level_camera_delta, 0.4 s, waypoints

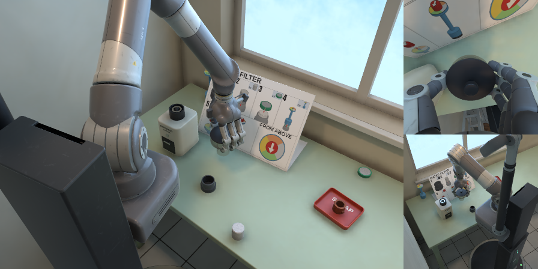R 48 862 924, 0 100 0, 50 0 -87, 88, tips 0 -58 176, 30 45 178, 0 54 178, -30 45 178. Base. Camera 993, -2 68 74, 100 4 0

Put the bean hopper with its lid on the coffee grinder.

R490387505500483500485t500533495i500481497m500480498r500481497 B500500500
